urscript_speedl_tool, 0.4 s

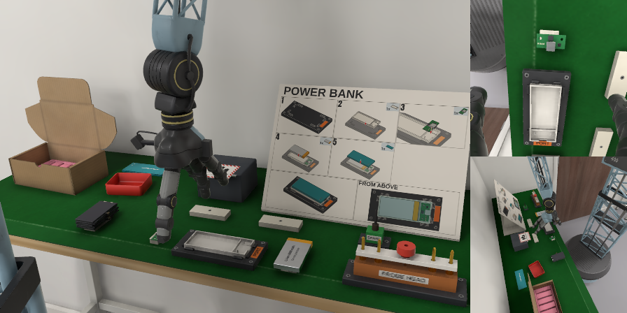R -123 454 878, -1 100 0, 37 0 93, 152, tips 0 -93 176, 30 124 158, 0 90 178, -30 123 158. Camera 540, -2 37 93, 100 5 0

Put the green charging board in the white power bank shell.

speedl(in_tool([0.019, 0.001, 0.004, 0.00, 0.00, 0.00]), a=5)
rq_move(29)
set_thumb([0.000, 0.035, 0.001])
set_index([0.000, 0.000, 0.000])
set_middle([0.000, -0.035, 0.001])
set_ring([0.000, 0.000, 0.000])
